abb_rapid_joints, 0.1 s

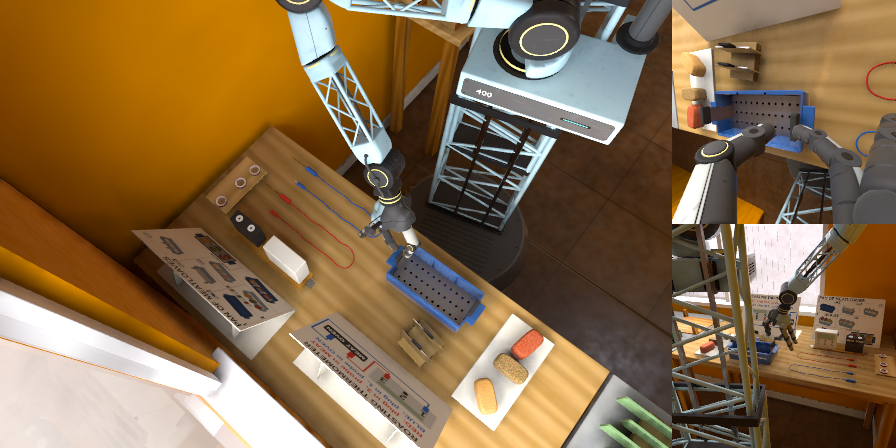R joints 75 79 35 132 -153 19 -159, 451 -122 156, 31 33 -89, -26 -87 -42, 23, tips 0 -24 176, 30 123 159, 0 22 178, -30 125 156. Torso joints 892. Base. Camera 950 11 1526, -33 -22 -92, -43 90 -6
MoveAbsJ [74.6,78.6,34.8,131.8,-152.9,19.4,-159.5], vmax, fine, tool0;
g_MoveTo 22.5;
Set_thumb [0.0,-24.1,175.7];
Set_index [30.3,122.8,158.8];
Set_middle [0.0,21.8,178.2];
Set_ring [-30.3,125.2,156.4];
Set_torso [892.4];
Set_base [0.0,0.0,0.0];

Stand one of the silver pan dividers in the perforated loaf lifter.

MoveAbsJ [72.7,78.1,38.4,133.7,-147.5,26.3,-153.2], vmax, fine, tool0;
g_MoveTo 6.7;
Set_thumb [0.0,-16.1,173.7];
Set_index [30.3,121.8,158.8];
Set_middle [0.0,8.8,174.2];
Set_ring [-30.3,120.2,160.4];
Set_base [0.2,0.0,0.0];
